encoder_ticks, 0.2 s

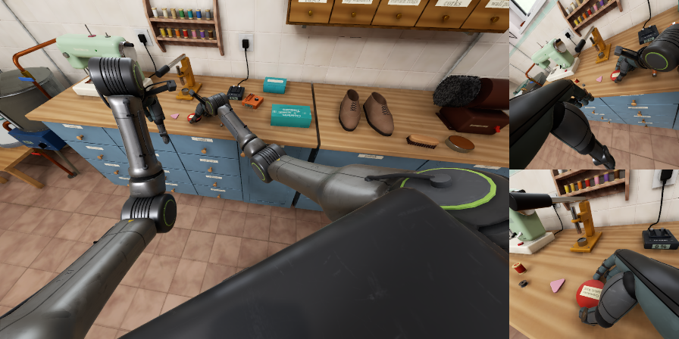R joints 52 4 57 9 -51 58, 935 -89 15, 35 60 -72, 87 -50 1, 43, tips 20 14 148, 19 97 149, 7 52 80, -12 48 72, -25 47 65. L joints 54 -11 100 -15 -116 12, 703 43 155, 0 0 -100, -100 0 0, 114, tips 18 13 147, 25 -124 148, 5 -124 149, -15 -125 145, -33 -123 122. Torso joints 623. Camera 124 -33 544, 55 -27 -79, -43 -90 0
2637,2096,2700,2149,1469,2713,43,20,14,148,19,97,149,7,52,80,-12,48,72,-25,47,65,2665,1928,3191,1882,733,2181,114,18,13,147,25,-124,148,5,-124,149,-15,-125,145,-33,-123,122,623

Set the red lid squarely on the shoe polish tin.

2640,2097,2708,2148,1460,2715,27,18,20,147,19,90,148,7,53,77,-12,49,69,-25,47,63,2665,1928,3191,1882,733,2181,114,18,13,147,25,-124,148,5,-124,149,-15,-125,145,-33,-123,122,623
